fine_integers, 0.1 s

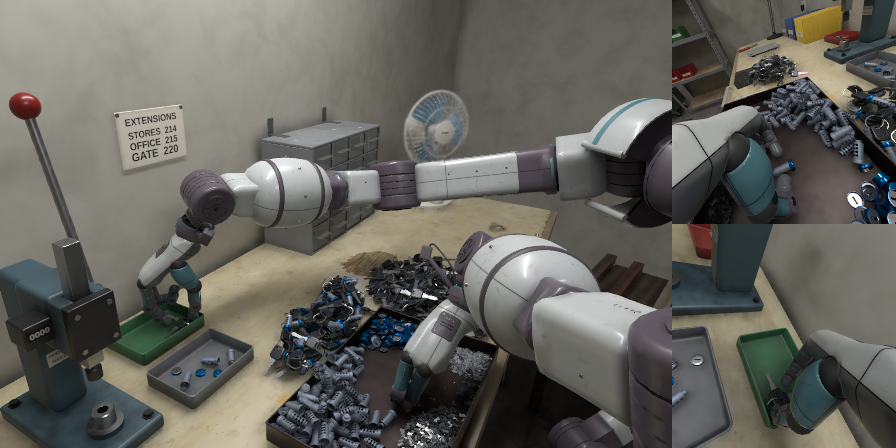R 976 -346 780, -19 1 -98, 98 -11 -19, 17, tips 21 32 153, 23 85 155, 9 54 93. L 600 -80 752, 18 -21 -96, -70 -72 3, 16, tips 24 -32 133, 26 -83 134, 8 -54 93. Camera 882 466 1290, -25 -89 -38, -97 26 3
97600,-34556,77964,-22373,-20034,2011,1728,2118,3183,15304,2255,8467,15467,890,5434,9322,60025,-8013,75231,27723,-11194,3725,1616,2441,-3230,13308,2561,-8345,13447,823,-5428,9259

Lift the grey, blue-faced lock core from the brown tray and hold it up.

97231,-34631,77647,-22435,-20630,1464,738,2218,3883,15204,2355,7867,15367,890,5334,8941,60147,-7844,74928,27664,-11271,3555,1463,2441,-3430,13308,2561,-8345,13547,819,-5365,9318
